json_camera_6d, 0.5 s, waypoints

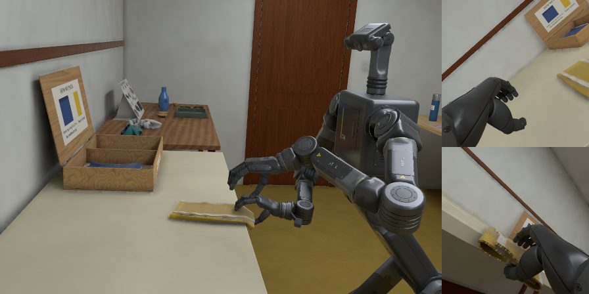R 79 251 1616, -86 49 16, -52 -84 -19, 57, tips 15 11 124, 21 83 125, 4 83 125, -12 83 122, -27 86 110. L 65 126 1318, -46 85 26, 88 48 2, 50, tips 15 -14 125, 21 -79 125, 4 -79 125, -12 -80 121, -27 -82 109. Base. Camera 1447, 5 -97 -24
{"right": {"position": [0.079, 0.251, 1.616], "rotation": [-0.039, 0.239, -0.970, -0.517, -0.836, -0.185], "gripper": 0.057, "thumb": [0.015, 0.011, 0.124], "index": [0.021, 0.083, 0.125], "middle": [0.004, 0.083, 0.125], "ring": [-0.012, 0.083, 0.122], "little": [-0.027, 0.086, 0.110]}, "left": {"position": [0.065, 0.126, 1.318], "rotation": [0.107, -0.234, 0.966, 0.879, 0.477, 0.018], "gripper": 0.050, "thumb": [0.015, -0.014, 0.125], "index": [0.021, -0.079, 0.125], "middle": [0.004, -0.079, 0.125], "ring": [-0.012, -0.080, 0.121], "little": [-0.027, -0.082, 0.109]}, "base": [0.000, 0.000, 0.000]}

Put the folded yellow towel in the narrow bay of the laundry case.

{"right": {"position": [0.083, 0.226, 1.611], "rotation": [-0.040, 0.240, -0.970, -0.516, -0.836, -0.185], "gripper": 0.052, "thumb": [0.015, 0.014, 0.124], "index": [0.021, 0.080, 0.126], "middle": [0.004, 0.081, 0.125], "ring": [-0.012, 0.080, 0.121], "little": [-0.027, 0.082, 0.110]}, "left": {"position": [0.065, 0.126, 1.318], "rotation": [0.107, -0.234, 0.966, 0.879, 0.476, 0.018], "gripper": 0.050, "thumb": [0.015, -0.014, 0.124], "index": [0.021, -0.079, 0.125], "middle": [0.004, -0.080, 0.125], "ring": [-0.012, -0.080, 0.121], "little": [-0.027, -0.082, 0.109]}, "base": [0.000, 0.000, 0.000]}
